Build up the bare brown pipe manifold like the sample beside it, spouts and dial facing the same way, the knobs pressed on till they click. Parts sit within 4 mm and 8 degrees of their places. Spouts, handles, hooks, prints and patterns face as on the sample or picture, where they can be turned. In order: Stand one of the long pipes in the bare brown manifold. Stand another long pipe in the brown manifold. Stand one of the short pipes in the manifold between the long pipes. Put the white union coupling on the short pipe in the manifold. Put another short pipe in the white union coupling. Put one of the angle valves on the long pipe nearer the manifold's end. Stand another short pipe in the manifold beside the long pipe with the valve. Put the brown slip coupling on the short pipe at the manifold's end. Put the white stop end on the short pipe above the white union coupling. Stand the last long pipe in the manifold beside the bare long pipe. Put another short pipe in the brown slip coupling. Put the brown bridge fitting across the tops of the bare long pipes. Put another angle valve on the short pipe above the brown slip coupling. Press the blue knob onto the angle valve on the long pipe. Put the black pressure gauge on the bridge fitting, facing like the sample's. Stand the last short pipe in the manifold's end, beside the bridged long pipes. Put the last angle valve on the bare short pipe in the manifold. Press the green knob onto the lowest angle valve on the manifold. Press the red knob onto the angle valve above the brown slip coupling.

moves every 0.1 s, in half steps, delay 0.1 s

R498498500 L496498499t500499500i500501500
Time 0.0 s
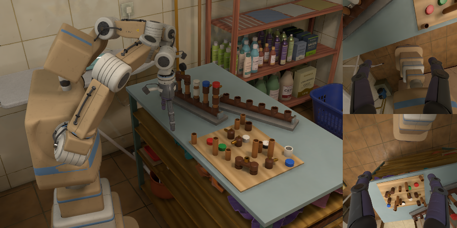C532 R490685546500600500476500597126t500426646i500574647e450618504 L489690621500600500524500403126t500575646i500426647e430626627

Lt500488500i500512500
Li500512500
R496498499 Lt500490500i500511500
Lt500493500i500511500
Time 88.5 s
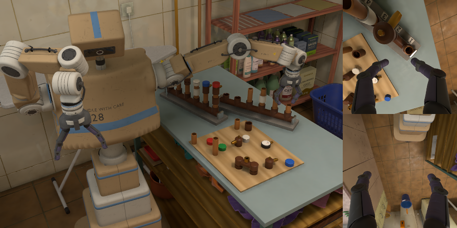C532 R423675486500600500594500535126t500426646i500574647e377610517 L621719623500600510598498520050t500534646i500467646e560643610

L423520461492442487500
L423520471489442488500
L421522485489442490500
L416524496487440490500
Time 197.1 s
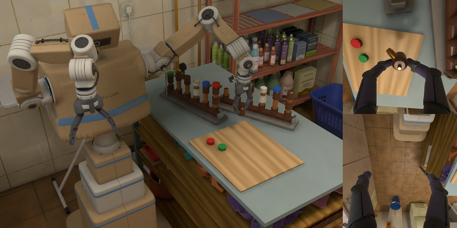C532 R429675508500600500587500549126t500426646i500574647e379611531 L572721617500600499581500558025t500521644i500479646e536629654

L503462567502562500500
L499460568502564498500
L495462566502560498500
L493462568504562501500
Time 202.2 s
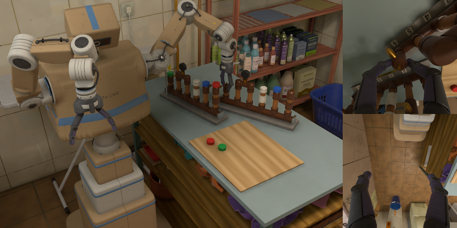C532 R429675508500600500587500549126t500426646i500574647e379611531 L561725675502600503534502406025t500521644i500479646e512631689

Lt500501500i500499500
Lt500503500i500498500
Lt500505500i500497500
Lt500512501i500489500
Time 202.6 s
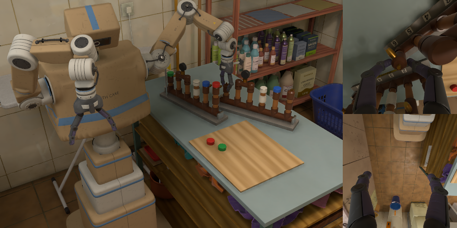C532 R429675508500600500587500549126t500426646i500574647e379611531 L561725675502600503534502406032t500524644i500475647e512631689

Lt500510501i500489499
Lt500506501i500493499
Li500498500
hold
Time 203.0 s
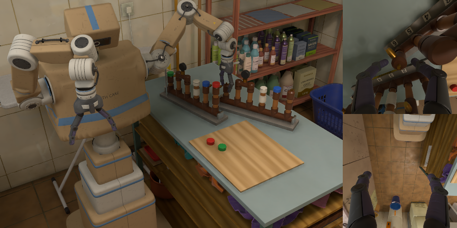C532 R429675508500600500587500549126t500426646i500574647e379611531 L561725675502600503534502406052t500534646i500466647e512631689

Lt500501500
hold
L498492502
L498472502
L498450498
L502426488500496500500
L508416473498490500500
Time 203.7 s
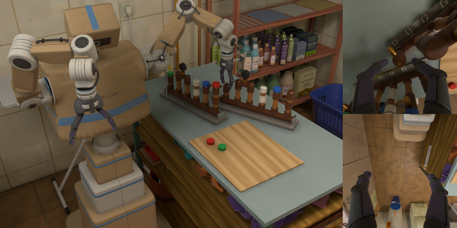C532 R429675508500600500587500549126t500426646i500574647e379611531 L561719675503600503534502406052t500535646i500466647e510629688

L518442444498480500500
L527478419498472502500
L533508410498468502500
L533524408498466500500
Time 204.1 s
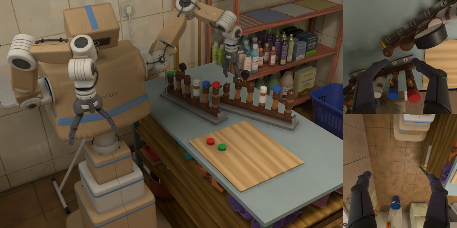C532 R429675508500600500587500549126t500426646i500574647e379611531 L566707663502600502547501412052t500535646i500466647e514624681

L531528407498464498500
L525528407498464498500e556516443
L515532403496464499500e553518441
L505532404496462499500
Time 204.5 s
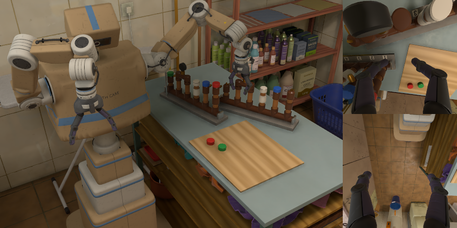C532 R429675508500600500587500549126t500426646i500574647e379611531 L573714642501600502569501428052t500535646i500466647e528628670

L495532404498462498500
L481534403498462498500
L466532407496460499500
L456530411496460499500
